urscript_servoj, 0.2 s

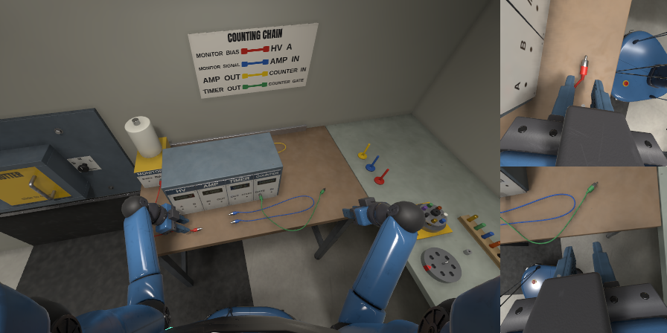R joints 32 -5 125 22 -98 -40, 439 -354 190, 49 14 -86, 26 -97 -1, 28. L joints 22 2 94 28 -100 -95, 443 246 66, 11 -45 -89, -97 -23 0, 28. Torso joints 806. Base. Head 0 52. Camera 97 -14 876, 62 1 -79, 0 -100 -1
servoj([0.5607, -0.0825, 2.1763, 0.3878, -1.7048, -0.6922]) # right
rq_move(178) # right
servoj([0.3866, 0.0413, 1.6401, 0.4920, -1.7451, -1.6571]) # left
rq_move(179) # left
set_torso([0.806])
set_base([0.000, 0.000, 0.0000])
set_head([-0.0009, 0.9091])

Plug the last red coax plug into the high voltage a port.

servoj([0.3853, 0.0398, 1.6384, 0.4913, -1.7410, -1.6565]) # left
set_head([-0.0002, 0.9104])
